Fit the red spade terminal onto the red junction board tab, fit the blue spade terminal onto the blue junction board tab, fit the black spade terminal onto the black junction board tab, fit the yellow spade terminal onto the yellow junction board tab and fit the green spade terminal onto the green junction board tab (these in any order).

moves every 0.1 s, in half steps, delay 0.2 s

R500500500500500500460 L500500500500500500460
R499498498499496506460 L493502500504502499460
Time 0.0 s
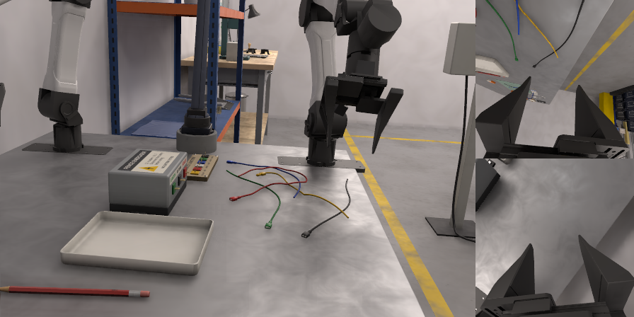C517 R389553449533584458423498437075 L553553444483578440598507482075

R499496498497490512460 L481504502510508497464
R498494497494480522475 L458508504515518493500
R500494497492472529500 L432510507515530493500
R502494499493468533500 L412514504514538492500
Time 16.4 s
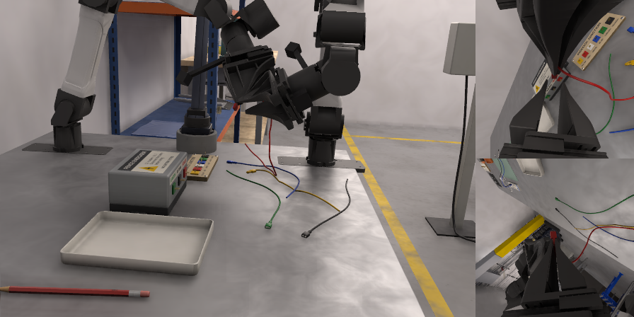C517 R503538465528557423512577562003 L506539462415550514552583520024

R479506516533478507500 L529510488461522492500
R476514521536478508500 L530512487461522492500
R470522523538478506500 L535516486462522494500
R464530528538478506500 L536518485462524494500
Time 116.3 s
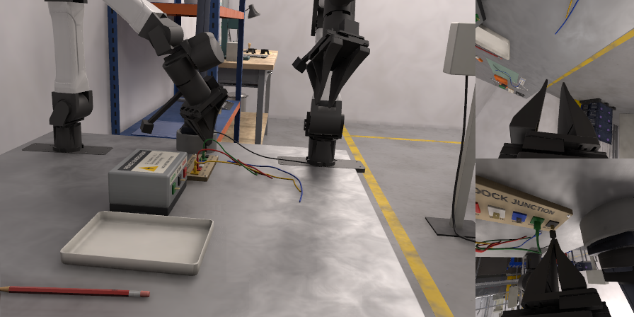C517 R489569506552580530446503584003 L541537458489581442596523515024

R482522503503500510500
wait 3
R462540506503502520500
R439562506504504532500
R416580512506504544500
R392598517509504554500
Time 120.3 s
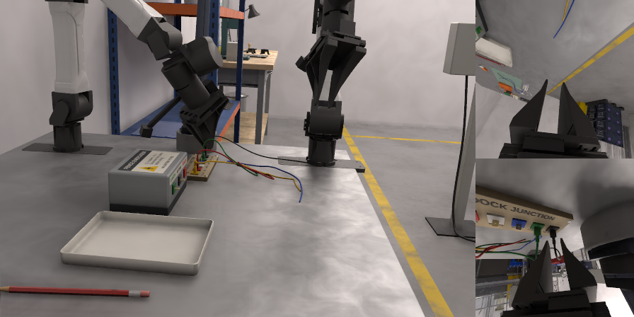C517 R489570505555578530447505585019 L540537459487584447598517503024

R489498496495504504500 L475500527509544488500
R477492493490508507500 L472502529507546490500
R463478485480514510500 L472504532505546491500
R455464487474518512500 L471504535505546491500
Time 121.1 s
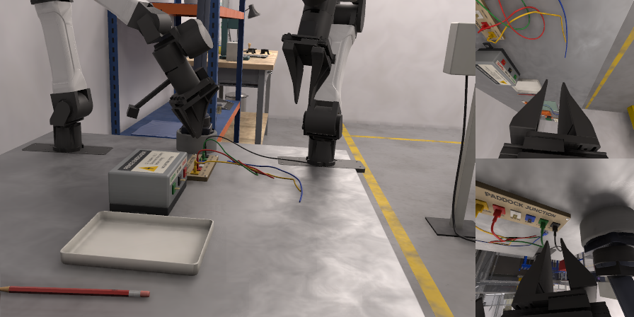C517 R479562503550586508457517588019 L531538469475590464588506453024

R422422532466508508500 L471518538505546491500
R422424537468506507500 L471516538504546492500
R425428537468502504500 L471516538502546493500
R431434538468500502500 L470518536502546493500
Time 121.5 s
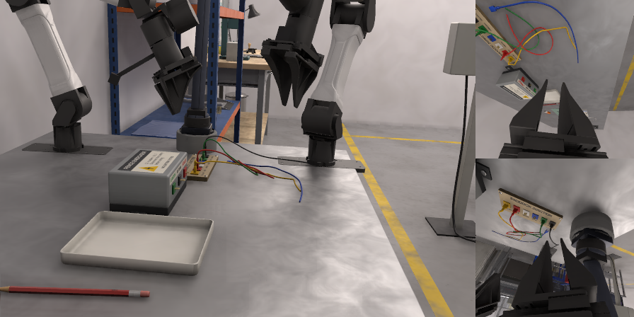C517 R465548509545588486460534585019 L525541475470592475571503429024

R443446531474498499500 L470520536502546493500
R457458526482496499500 L470522536501546494500
R471468518490494500500 L468522537501548494500
R480476513 L468524537501548494500
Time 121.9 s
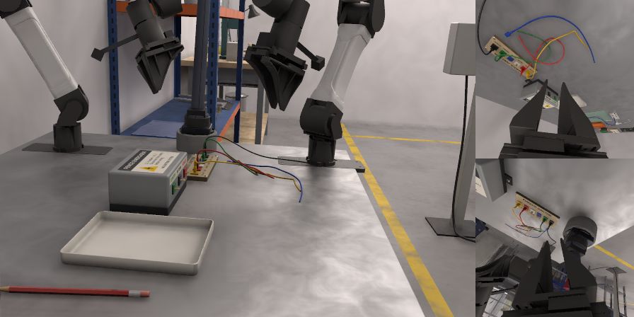C517 R456540514545586475458545579019 L521544481468593482552502415024

R489486509499496498500 L468526537501548494500
L471526538501546494500
L472528536501546494500
R497496500 L472530536501546492500
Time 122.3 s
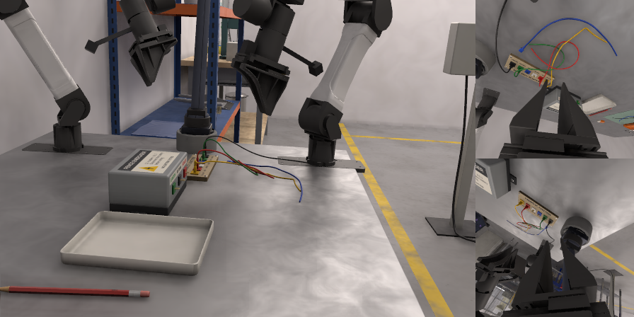C517 R454538516546585475456547577019 L515548487467594492527501404024

L472532536500546493500
L469534539500546493500
L469538542501548494500
L467544543501546494500
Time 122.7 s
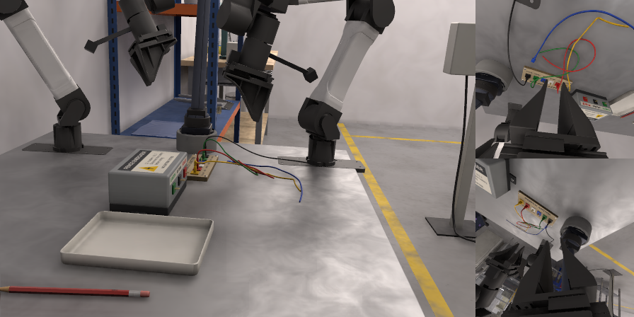C517 R454538516546585475456546577019 L510553494470595501497500400024

L463558546501544494500
L458570550500540497500
L464572542502530499500
L476564531502520499500
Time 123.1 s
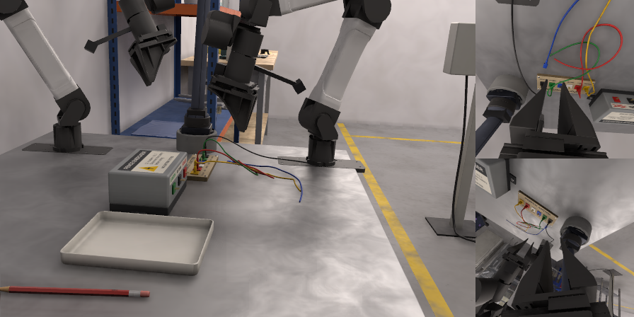C517 R454538516546585475456546577019 L503563501473596508473500404024

L488548517
L493536510500506500500
L498522507500504500500
L501512504
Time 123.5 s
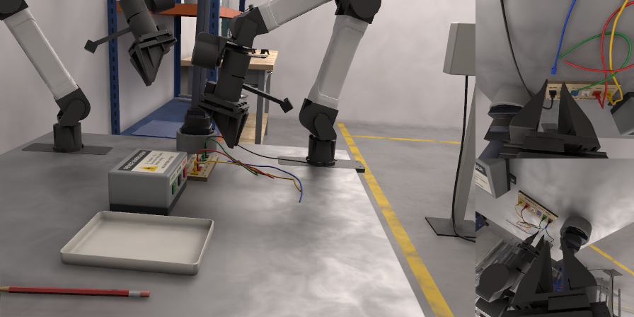C517 R454538516546585475456546577019 L500570504474596509467501405024

hold
hold
L498514504
L495526504499500498500
L492540506
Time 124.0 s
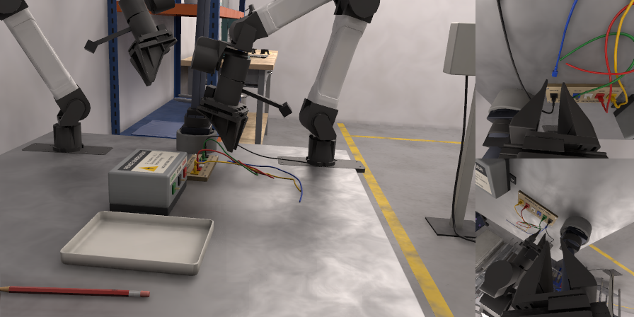C517 R454538516546585475456546577019 L500571504474596510467500406024

L489546506
L491542505
L494532502
L498520501
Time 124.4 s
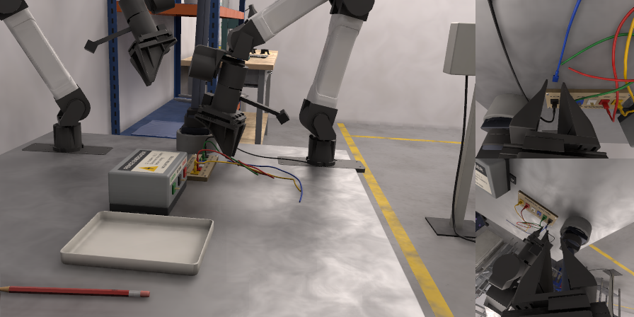C517 R454538516546585475456546577019 L499577505474596509467500406024

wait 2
L500514500500500500476
L502510499
L502510496497500500500
hold
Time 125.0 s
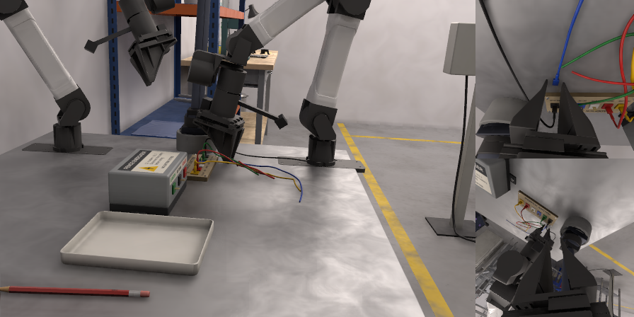C517 R454538516546585475456546577019 L499578505475596510467501406009

hold
L500506497
L498482497498500501500
L495458496
L493446498498500504500
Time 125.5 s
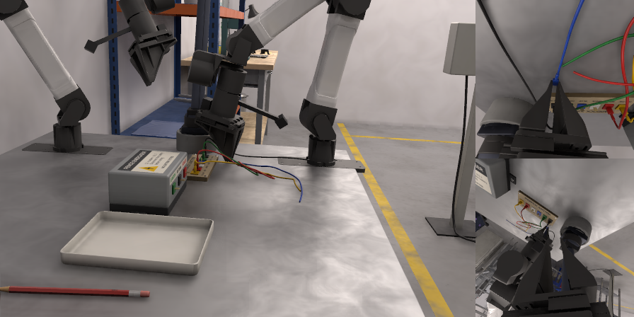C517 R454538516546585475456546577019 L499578505475596510467501406009

L490448497
L496466498
hold
hold
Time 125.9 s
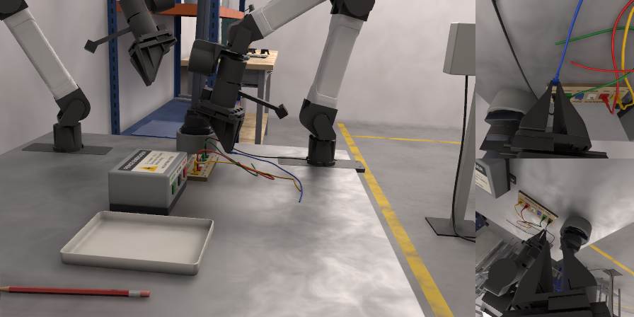C517 R454538516546585475456546577019 L498571505474596510467500406009

hold
R500498500 L499490498503494498500
R502500499500502500500 L500482497509486495500
L500476497517478492500
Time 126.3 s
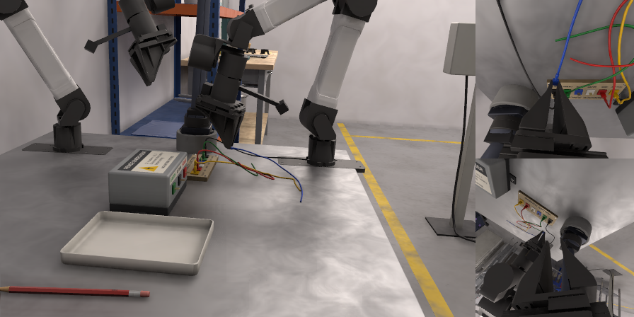C517 R454538516546585475456546577019 L499570505474596510467501406009

L501474494523470490500
R500500500500500500500 L502476496527466489500
L504476495528464491500
L504476492528464491500
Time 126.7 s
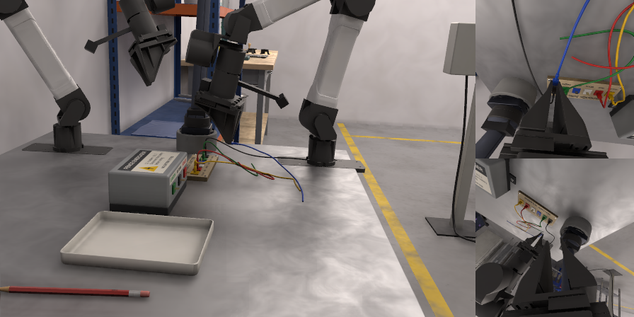C517 R454538516545585474456546577019 L499566504476596516480511403009

L504474489527462492500
L505474486525462493500
L506476485525460493500
L507478482525460493500
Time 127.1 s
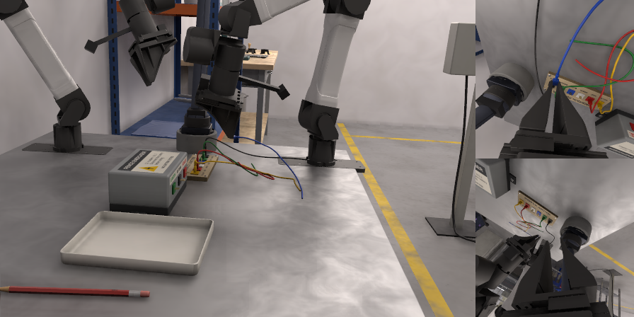C517 R454538516545585474456546577019 L500562503476594526502527404009

L508478481524460495500
L507478480525460496500
L507478480523460497500
L509478478523460497500
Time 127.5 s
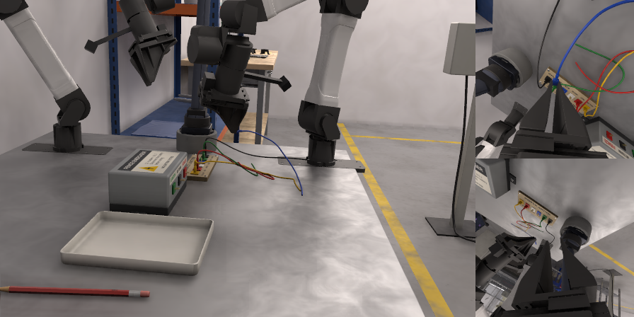C517 R454538516545585474456546577019 L501559500473590533524540412009

L507478477524460499500
L507478477524460499500
L507478477523458500500
L507480477523458500500
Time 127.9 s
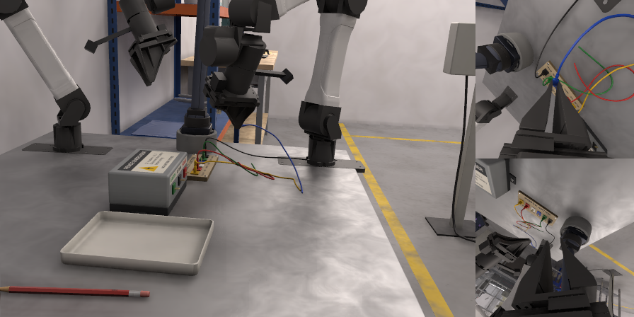C517 R454538516545585474456546577019 L503555496466586538544551426009

R502498499500502500513 L507482477524460502500
R508486494500506500500 L510482480524460502500
R520472487498512501500 L511484481527460502500
R541452478497520500500 L509484483527460502500
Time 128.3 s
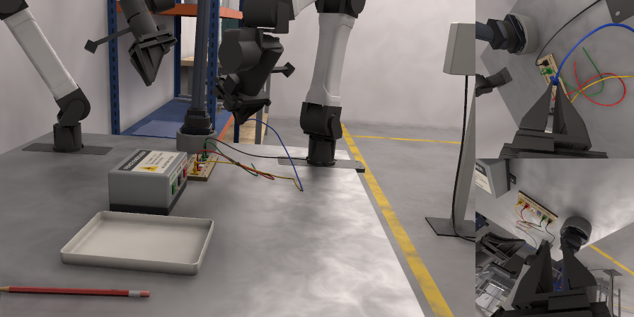C517 R454538515545585474456546577031 L504552492456580540559559446009

R560442469494528499500 L508484481528460504500
R572446462489532496500 L507484482526460505500
R580456459484536495500 L505484481528460506500
R584474458481536495500 L505486484528462506500
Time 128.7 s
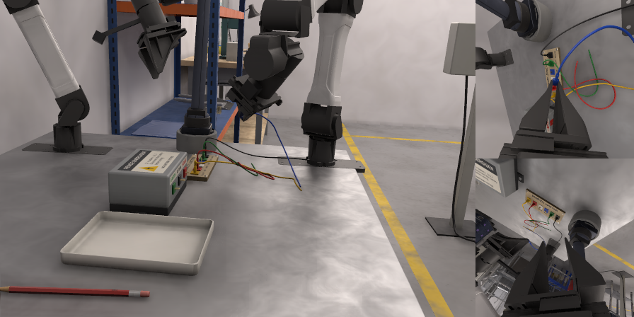C517 R461530512542585467466548581032 L506549489445574540568567470009

R590488456481538495500 L503486485529464508500
R593506454480538493500 L499488486530464510500
R596524451478536494500 L496490488531466511500
R592544452475534494500 L494494492533468513500
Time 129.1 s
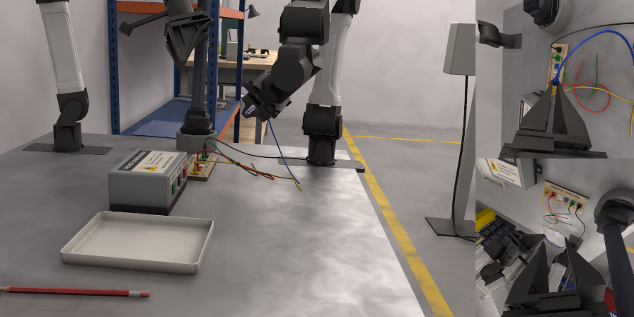C517 R476526505536579450485557581032 L507547486434565537569572496009

R586556451475532494500 L492496496533470513500
R576562454474532492500 L490498500533476513500
R567560459473530491500 L488498504529482511500
R553550464473526491500 L487500510523490507500
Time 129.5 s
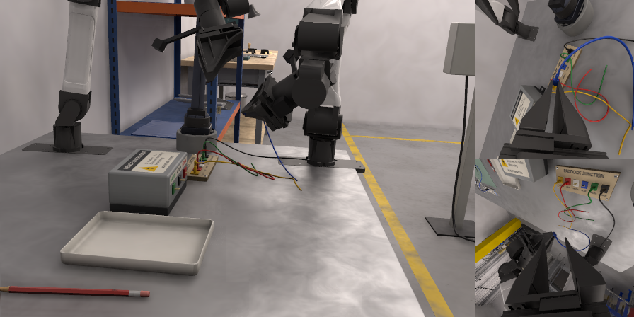C517 R491533498528569434503569573032 L506546484423554534562575522009

R538538471475520491500 L487502513516498505500
R526524478482514493500 L490502510
R519514483489510496500
R514506489495506496500
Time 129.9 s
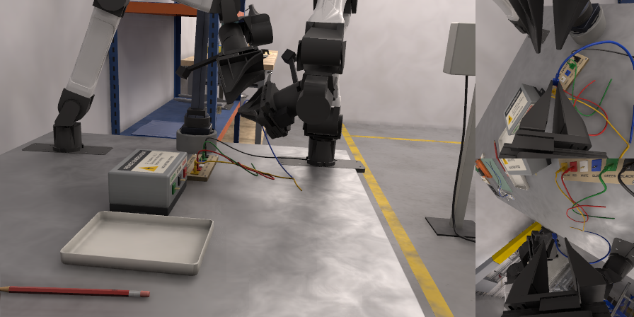C517 R499541492521557421516578560032 L504546486419546537557575534009

hold
R503502498
hold
hold
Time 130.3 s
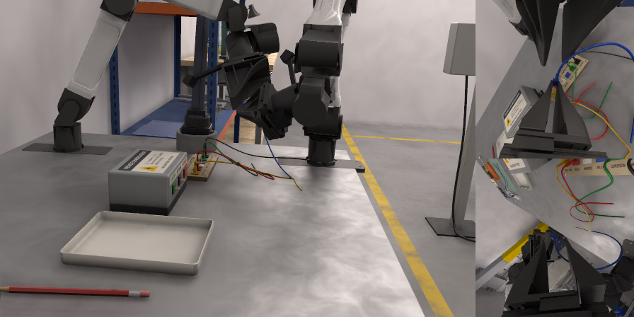C517 R501542491519554418519579558032 L503546486419546537558574534009

hold
R504508489500500500488 L500500500
R507514480501500502500 L499498498500500500500
R513514477503500500500
R514508482
R511504489502500499500
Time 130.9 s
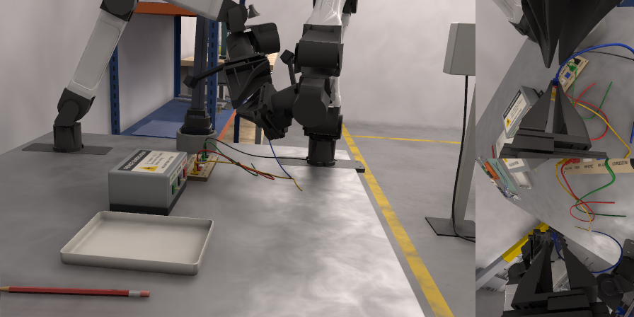C517 R502543489519555419520579558020 L503546486419546537558574534009

hold
hold
R503502498500500500488
hold
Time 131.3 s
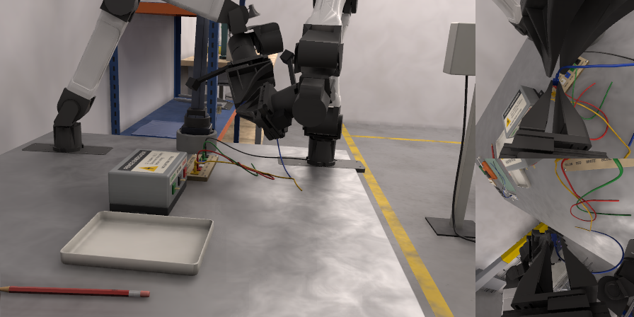C517 R504544487520555419520579559020 L503546486419546537558574534009

hold
R502504496
R504504495
R507506492
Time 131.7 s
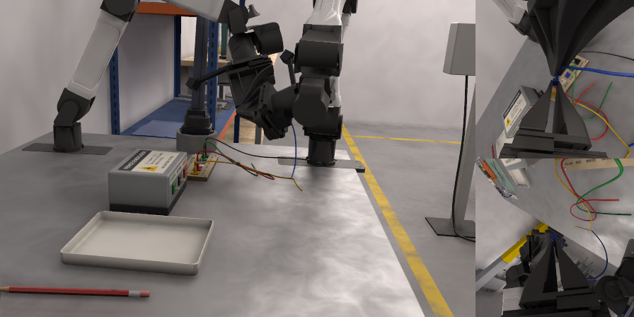C517 R504544487520555419520579558006 L503546486419546537558574534009

R510506490
hold
R507504492
R507506490500502497500 L498492507504500502500
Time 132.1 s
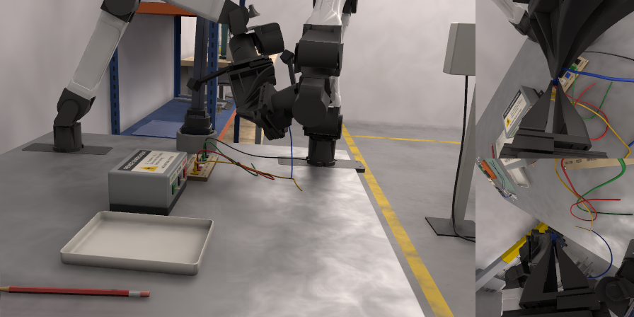C517 R504544486519555419519579558006 L503546486419546537558574534009

R509508485500504497500 L498488514507500502500
R508508484 L498488514510500503500
L498488514
R508508484499504496495
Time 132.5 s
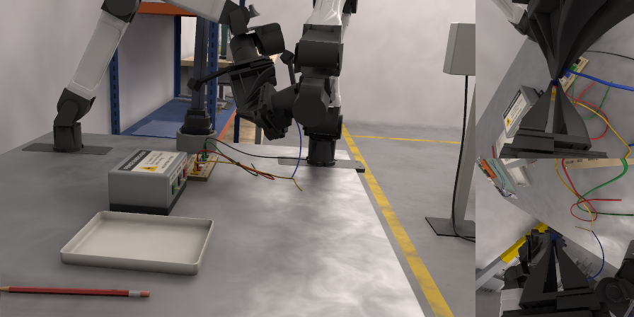C517 R504544486519555419519579558007 L503546486419546537558575534009

hold
hold
hold
hold
